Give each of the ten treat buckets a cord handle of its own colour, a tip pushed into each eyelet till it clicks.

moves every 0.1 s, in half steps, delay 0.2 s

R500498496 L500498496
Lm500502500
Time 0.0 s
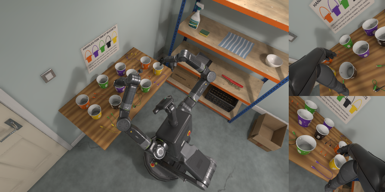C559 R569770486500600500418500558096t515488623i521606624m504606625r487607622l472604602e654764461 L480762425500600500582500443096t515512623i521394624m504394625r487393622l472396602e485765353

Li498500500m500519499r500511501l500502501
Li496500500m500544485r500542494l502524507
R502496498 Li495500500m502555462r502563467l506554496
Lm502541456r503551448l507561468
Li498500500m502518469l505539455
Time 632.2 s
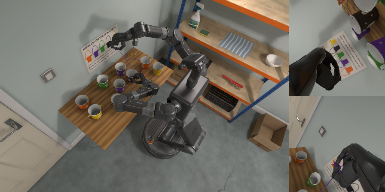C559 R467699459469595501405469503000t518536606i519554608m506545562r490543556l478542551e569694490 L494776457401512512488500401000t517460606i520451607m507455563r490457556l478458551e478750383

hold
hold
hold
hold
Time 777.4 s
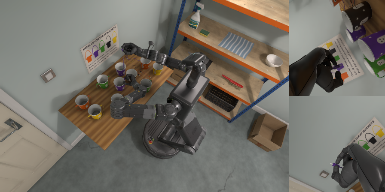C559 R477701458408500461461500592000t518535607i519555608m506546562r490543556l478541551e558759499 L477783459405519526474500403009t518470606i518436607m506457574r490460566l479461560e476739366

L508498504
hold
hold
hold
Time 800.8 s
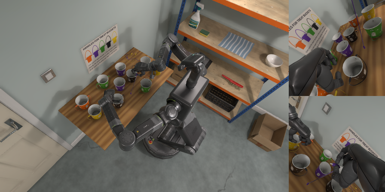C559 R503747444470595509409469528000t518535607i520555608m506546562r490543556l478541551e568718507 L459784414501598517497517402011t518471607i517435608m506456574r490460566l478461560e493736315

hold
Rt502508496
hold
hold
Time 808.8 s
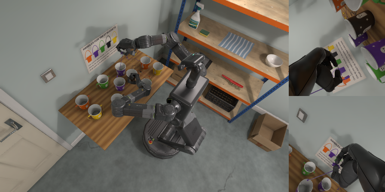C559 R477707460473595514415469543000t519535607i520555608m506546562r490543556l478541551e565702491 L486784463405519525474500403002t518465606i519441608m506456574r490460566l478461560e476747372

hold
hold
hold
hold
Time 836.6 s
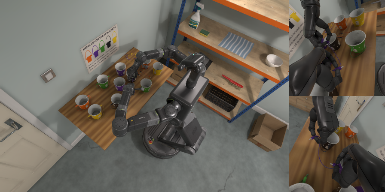C559 R496796467507599488416500446000t517535607i519555609m506546562r490543556l478541551e581760522 L499798437513599501505500400000t518465606i519445608m507455563r490457556l478458551e482736336

R504584488 L514576506e492538522
R502572494 L508568504502500500500e494532516
R504576498 L504574500
R502570500 L502570500
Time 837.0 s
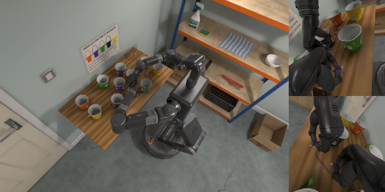C559 R497814462508599488416500446000t517535607i519555609m506546562r490543556l478541551e581768519 L503814440514599501505500400000t518465606i519445608m507455563r490457556l478458551e479742343

R502562502 L502564500
R502554500 L502554500
R502538500 L502538500
R502524500 L502524500
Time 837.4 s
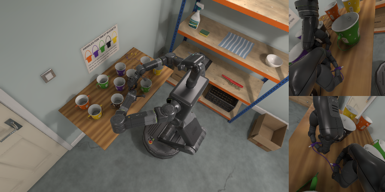C559 R497830462508599488416500446000t517535607i519555609m506546562r490543556l478541551e582777516 L504830439514599501505500400000t518465606i519445608m507455563r490457556l478458551e478751346

R502510502
L502502500
hold
hold
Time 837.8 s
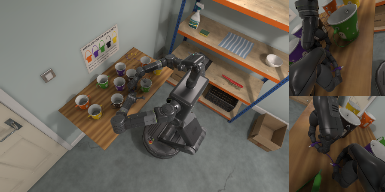C559 R497834462508599488416500446000t517535607i519555609m506546562r490543556l478541551e582779515 L503835439514599501505500400000t518465606i519445608m507455563r490457556l478458551e479753347

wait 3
R500496500
hold
hold
Rt502508496
hold
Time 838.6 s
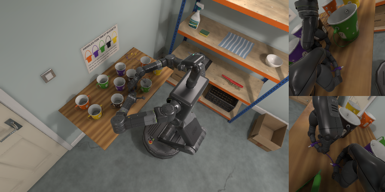C559 R497834462508599488416500446000t517535607i519555609m506546562r490543556l478541551e582779515 L503834439514599501505500400000t518465606i519445608m507455563r490457556l478458551e479753347

R504498498 L504498500
R506498496t501506496i501494496 L506498500t500494497i501506497
R508500494t501506497i501495497 L510498498
R512500492 L516498494t500495497
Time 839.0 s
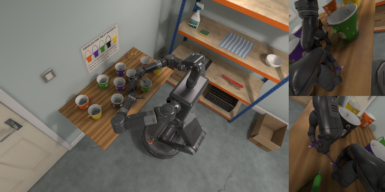C559 R497834462508599488416500446001t518535607i519555609m506546562r490543556l478541551e582779515 L504835439514599501505500400000t518465606i519445608m507455563r490457556l478458551e479753347

R516500488t500505497 L520498492i501505497
R516498488 L522500492t500495498
R514500488i501496497 L520502494
R510504492m500499501e502498502 L514504496
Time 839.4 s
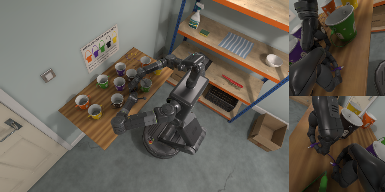C559 R499835460508599488416500446001t518535607i519555608m506546562r490543556l478541551e583780515 L506835438514599501505500400000t518465606i519445608m507455563r490457556l478458551e479754346

R508508496i501496498r500500501 L510506498i501504498
R504506500 L506508498
R502506500 L504506500m500501501r500500501
R502504500 L502504500
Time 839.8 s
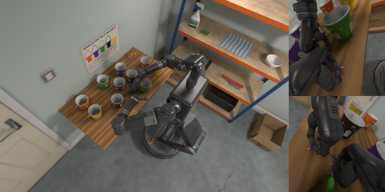C559 R500836458508599488416500446000t518535607i519555608m506545563r490543556l478541551e584780516 L508836437514599501505500400000t518465607i519445608m507455563r490457556l478458551e479756345

R502502500 L502502500t500496498
R502502500 L502504500
R502502500
R502504500 L502502500
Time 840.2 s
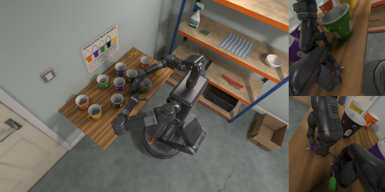C559 R500837458508599488416500446000t518535606i519555608m506545563r490543557l478541551e584780515 L508837437514599501505500400000t518465607i519445608m507456564r490457557l478458551e480757345

L502502500
R504502500 L502504500
R504502500m500500501l501500501
R502504500 L502502500
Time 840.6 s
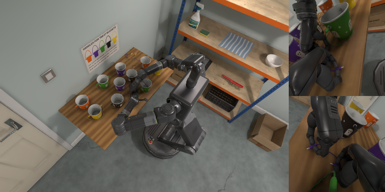C559 R500838458508599488416500446000t518535606i519555608m506545563r490543557l478541551e584781515 L509838437514599501505500400000t518465607i519445608m507456564r490457557l478458551e480757345

L502502500
R502502500t501504498 L502502500
L502502500
hold
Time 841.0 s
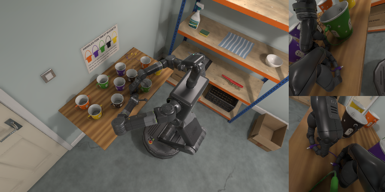C559 R500839458508599488416500446000t518535606i519555608m506545564r490543557l478541552e584781515 L508839437514599501505500400000t518465606i519445608m507456564r490457557l478458551e480758345

hold
Rt500503499i500496498r500499500 Lt501496498m500500501l501500501
Ri500497498m500500501r500499501l500499501 Lt501497499i500503499m500500502r500501501l501501502
Rt500502499m500500502r500499502l500499502 Lm500500503r500501502
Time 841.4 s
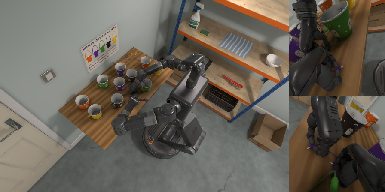C559 R500839458508599488416500446000t518535606i519555608m506545564r490543557l478541552e584781515 L508839437514599501505500400000t518465606i519445608m507456564r490457557l478459552e480758345

Rm500499503r500499503 L504500500t501498499i500502499r500501502l500501502
Rt500502500i500498499m500499503l501500502 Lm500500503r500501502l500501502
R502500500m500500503r500499502 Lr500501502
Rl501499502 Lm500500502r500501502l501500502
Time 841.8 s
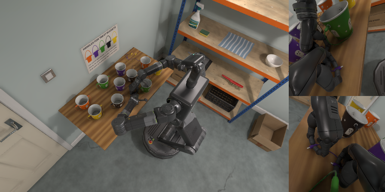C559 R500839458508599488416500446000t518535606i519555608m506544567r490542560l478540554e584781515 L509839437514599501505500400000t518465606i519445608m507456567r490458559l478460554e480758345

Rm500500502r500500502 Lm500500502r500500502
R502502500 L502502500
Rm500500502r500500501l500500501 Ll500500501
Lt500499500
hold
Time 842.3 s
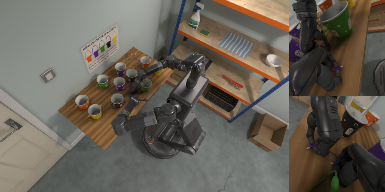C559 R500839458508599488416500446000t518535606i519555608m506543569r490541562l479539556e584781515 L509839437514599501505500400000t518465606i519445608m507456570r490459562l479460556e480758345

Lr500500501
Lm500500501
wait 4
L502502500
hold
hold
Rt501504498i501497498 Lt500496499i500503499
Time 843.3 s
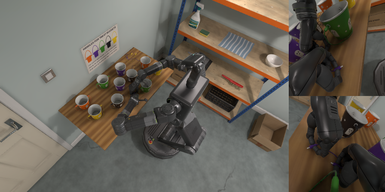C559 R500839458508599488416500446000t518535606i519555608m506544571r490541563l479540557e584781515 L509839437514599501505500400000t518465606i519445608m507456571r490459563l478460557e480758345

Rt501505498i501495498m500500497r500500498l500501498 Lt501495498i501505498m500500497r500500497l501500498
Rr500500497
Rm500500497l501501498 Lm500500497l501499498
Ri501495497m500500497r500500497l501501498 Lm500500497r500499497l500499498
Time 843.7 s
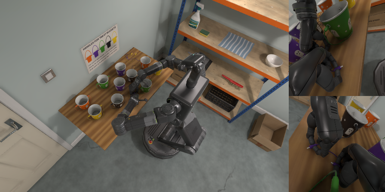C559 R500839458508599488416500446000t518535606i519555608m506544568r490541561l478540555e584781515 L509839437514599501505500400000t518465606i519445608m507456569r490459561l479460555e480758345

Rm500500497l500501498 Lt500495498m500500497l500500498
Rm500500497r500501497l500500498 Lm500500497r500499497l500500498
Rt500508496i501493495m500501498l500500498 L502500500t500492496i501507496m500499498l500499498
R504498500t501512494i502489493 L502498500t501488494i502511494
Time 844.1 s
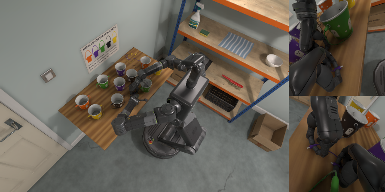C559 R500839458508599488416500446000t518535606i519555608m507544565r490541558l478541553e584781515 L509839437514599501505500400000t518465606i519445608m507456565r490458558l479460553e480758345

R504494500m500501499r499501499 L502494500m500499499r500499499
R502488500 L502488500
R500480500l500501500 L500480500i502511493
R498470502 L498470502e496476500
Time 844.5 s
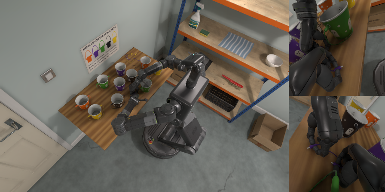C559 R500839458508599488416500446000t518535606i519555608m507545563r490542556l478541551e584781515 L509839437514599501505500400000t518464606i519445608m507455564r490457557l478458551e480758345

R494462504 L496462502
R490454508 L496456504
R490446508 L492446504
R492436508 L492436506
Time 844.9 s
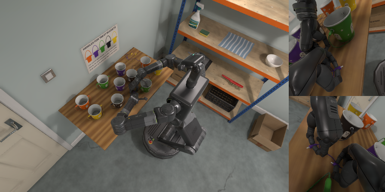C559 R499832459508599488416500446000t518535606i519555608m507545563r489542556l478542551e583778516 L508832437514599501505500400000t518464606i519445608m507455563r490457557l478458551e479753345

R494424510e490458514 L492424506
R498410510 L492410506
R502400512500504500500 L492400506500498500500
R508396514500510500500 L492396506502496500500e506446482
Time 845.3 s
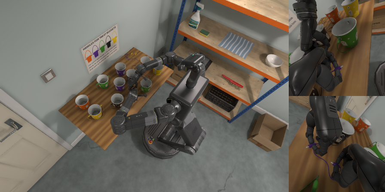C559 R497820461508599489416500446000t518535606i519555608m507545563r489543556l478542551e582773517 L506820438514599501505501400000t518464606i519445608m507455563r490457557l478458551e479747343

R514394522498518500500 L490394506506492502500
R519394530498524500500e520444526 L488394506508488502500
R519400532498528500500 L486400508508488502500
R519414530498528500500 L486414506508488502500
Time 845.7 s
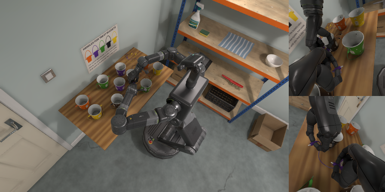C559 R499800464506599487412500453000t518535606i519555608m507545563r489543556l478542551e582764522 L503800440513599505509503400000t518464606i519445608m507455563r490457557l478458551e480737339

R516436524498524498500 L488434504506490502500
R512452518500516498500 L494452504506492502500
R508470510500510500500 L496470502
R504486504500504500500 L500486500502498500500
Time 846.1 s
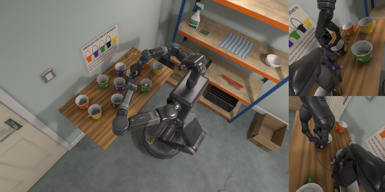C559 R502784469504599485405499470000t518535606i519555608m507545563r489543556l478542551e587754526 L500784441511599511517509402000t518464606i519445608m507455563r490457557l478458551e482732336

hold
R502498500
hold
hold
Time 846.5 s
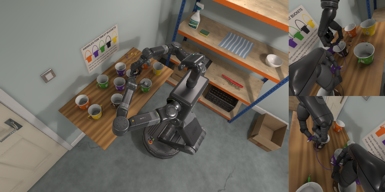C559 R502782470504599485404500472000t518535606i519555608m507545563r489543556l478542551e587752527 L500782441511599512518510402000t518464606i519445608m507455563r490457557l478458551e483731335

hold
hold
hold
hold
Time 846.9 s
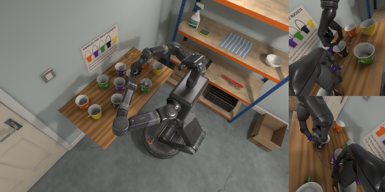C559 R502782470504599485404500472000t518535606i519555608m507545563r489543556l478542551e587752527 L500782441511599512518510402000t518464606i519445608m507455563r490457557l478458551e483731335

hold
hold
hold
hold
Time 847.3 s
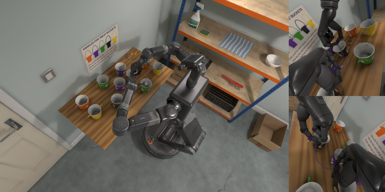C559 R502782470504599485404500472000t518535606i519555608m507545563r489543556l478542551e587752527 L500782441511599512518510402000t518464606i519445608m507455563r490457557l478458551e483731335

hold
hold
hold
hold
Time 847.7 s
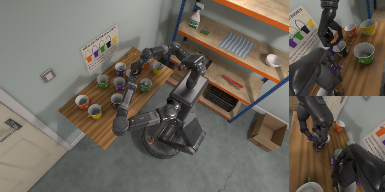C559 R502782470504599485404500472000t518535606i519555608m507545563r489543556l478542551e587752527 L500782441511599512518510402000t518464606i519445608m507455563r490457557l478458551e483731335

R504490508500504500500 L498492506502498500500
R504480520500510500500t501513493i503487491 L494482514504494502500t502487494i502513491m500500499r500500499
R505466536500518500500t501514493i503486491m500500499 L486466524506490502500
R505458552498524500500 L479456534508488502500i502514490
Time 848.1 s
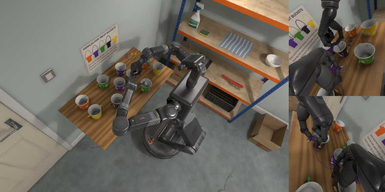C559 R502781471504599485403500474000t518535606i519555608m507545563r489543556l478542551e587752527 L499781442511599513519511402000t518464606i519445608m507455563r490457557l478458551e483731335

R503454570498530500500t501514492 L469452549510484502500t502487493i502514490
R499454582498536500500 L461454563514482504500
R496464594498540500500e530474513 L455466575514480504500e489482556
R494478598498540500500 L451480583514480504500
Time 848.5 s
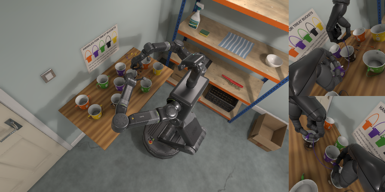C559 R502773482501599484400500491000t518535607i519555608m507545562r489543556l478542551e591748529 L494773450508598520528517405000t518463606i519445609m507455563r490457556l478458551e482728339

R490490602500538500500 L445490589516480504500
R488498600500536500500 L444498591516480504500
R482508594500532500500 L441508589514480504500
R477516588500526500500 L441516587512482504500e491518578
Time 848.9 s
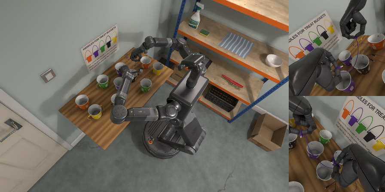C559 R500769504496598483402500521000t518535607i519555608m507545562r489543556l478542551e597745531 L481769469502595531541527413000t518463606i519445608m507455563r490457556l478458551e478727355

R469526581500520502500 L439526585512486504500e493522578
R465534573500516502500 L437534581510488504500
R465536559500510500500 L443536571508490502500
R469532549500508500500e474508488 L451532559508490502500
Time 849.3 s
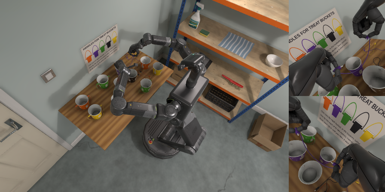C559 R495774519494598483406500535000t518535607i519555608m507545562r489543556l478542551e596746531 L471773485498593537548533419000t519463606i519445608m507455563r490457556l478458551e477730367

R477524534e480506490 L465524543
R484514520502504502500e490500494 L478516526504496502500
R494508508e490504496 L490510512
Re496502498
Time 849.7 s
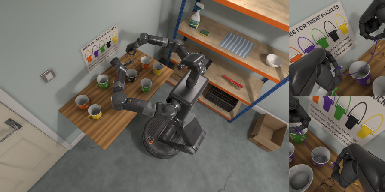C559 R488780529493598482408500539000t518535607i519555608m507545562r489543556l478542551e592748529 L461779496495591540552537423000t519464606i519445608m507455563r490457556l478458551e477735378

hold
hold
hold
hold
L500498496
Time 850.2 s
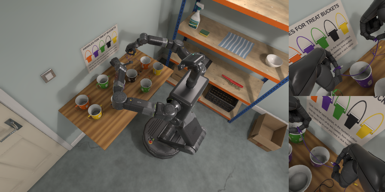C559 R488781530493598483408500540000t518535607i519555608m507545562r489543556l478542551e592748529 L461780498495591541553537424000t519464606i519445608m507455563r490457556l478458551e478737380

R500496496
hold
hold
hold
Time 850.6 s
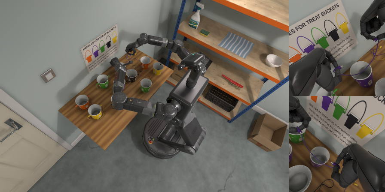C559 R488780529492598483408500540000t518535607i519555608m507545562r489543556l478542551e591748529 L460780497495591541553537424000t519464606i519445608m507455563r490457556l478458551e478737380

R504512498500504500500 L502512496500498500500
R504532498500508500500 L502532494502494498500
R508562500502516498500 L502564492504490496500
R506582500502520498500 L500584494504486496500
R500590504502522500500 L494594498504484496500e504572510
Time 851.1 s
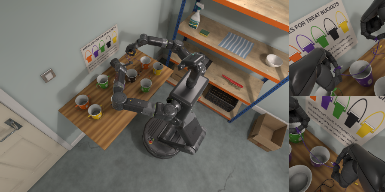C559 R488783529492598483409500542000t518535607i519555608m507545562r489543556l478542551e592750529 L461783497494591541554537425000t519464606i519445608m507455563r490457556l478458551e477739380

R490586510502522500500 L488586508504484496500e508564520
R476572518502520500500 L476572520504486498500e513552534
R464558525502516500500 L469558533502488500500e519544548
R458544529502510500500 L465544537502490500500e521534552
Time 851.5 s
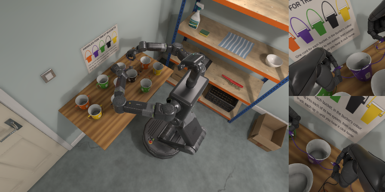C559 R487802531491599486417500556000t518535607i519555608m507545562r489543556l478542551e590759527 L459802498493590543563537432000t519464606i519445608m507455563r490457556l478458551e479755383

R460538527502506500500 L469538535500492500500e521528552
R470534521502504500500 L474534526e519524542
R480530512 L484532516e517520532
R490530506 L492528506e512520520
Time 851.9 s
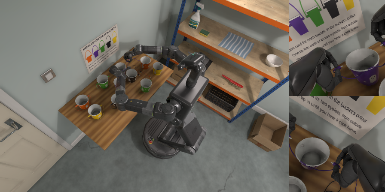C559 R480811536490599487421500561000t518536607i519554608m507545562r489543556l478542551e583761523 L452811504491590543567537436000t519464606i519445608m507455563r490457556l478458551e482760391

R498528500 L500528500e510520512
R502522498 L502520498e506516508
R500510498 L502512500e506510504
R500504498 Le504506504
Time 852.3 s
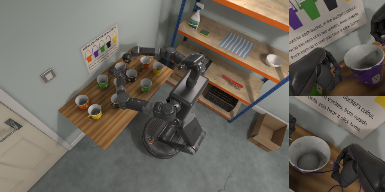C559 R477818538490599488421500562000t518536607i519554608m507545562r489543556l478542551e580764520 L450818506490590543568537437000t519464606i519445608m507455563r490457556l478458551e484763395

hold
L500498498
hold
hold
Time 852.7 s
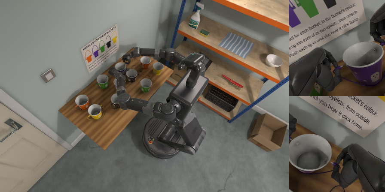C559 R477819538490599488421500562000t518536607i519554608m507545562r489543556l478542551e579764519 L450819507490590543568538437000t519464606i519445608m507455563r490457556l478458551e485765395

Rt500514492 Lt501487493i503514489
hold
hold
hold
